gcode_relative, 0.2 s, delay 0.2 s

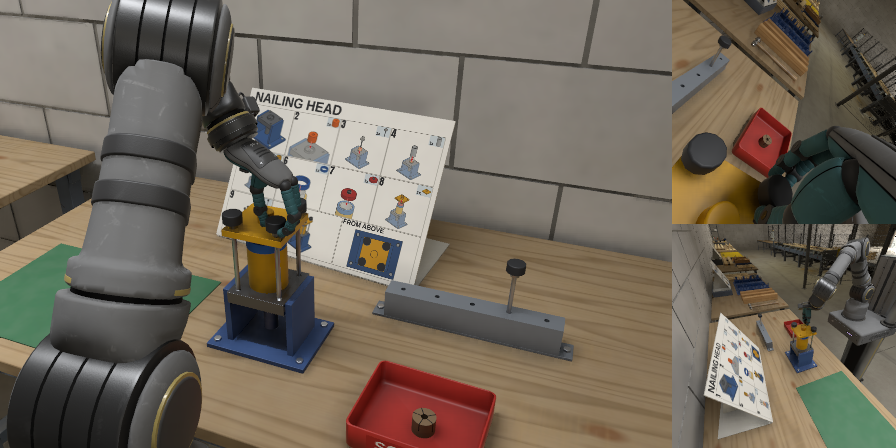R 459 82 222, 0 0 -100, -25 -97 -1, 24, tips 13 21 105, 21 57 106, 5 57 106. Base. Camera -177 -264 605, 82 33 -47, 38 -92 0

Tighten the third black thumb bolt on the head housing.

G91 G1 X-0.8 Y-0.7 Z-0.5 A-0.4 B0.2 C23.5 S32.5
M100 (thumb) 0.0 -1.3 -1.0
M100 (index) 0.0 3.0 -1.1
M100 (middle) 0.0 2.8 -0.9
